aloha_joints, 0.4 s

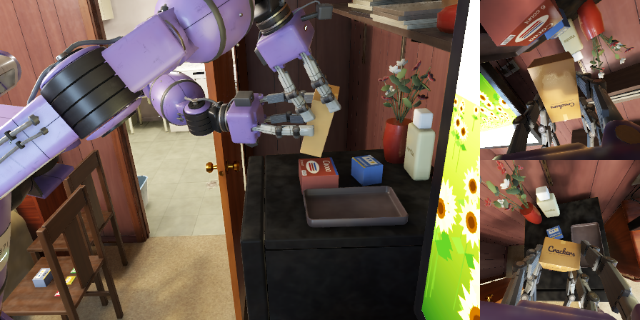R joints 142 31 -84 47 97 -84 -107, 746 87 1363, 50 8 -87, -34 -90 -28, 67. L joints 115 83 -88 119 -2 -40 91, 723 112 1311, 93 -36 1, 34 90 28, 67. Torso joints 469. Camera 576 -626 1565, 0 91 -41, 100 -4 -9
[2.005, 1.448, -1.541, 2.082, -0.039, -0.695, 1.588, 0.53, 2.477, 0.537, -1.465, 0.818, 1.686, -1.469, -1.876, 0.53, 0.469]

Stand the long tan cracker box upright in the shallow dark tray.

[2.007, 1.448, -1.541, 2.082, -0.036, -0.695, 1.587, 0.72, 2.477, 0.537, -1.465, 0.820, 1.686, -1.470, -1.875, 0.51, 0.469]
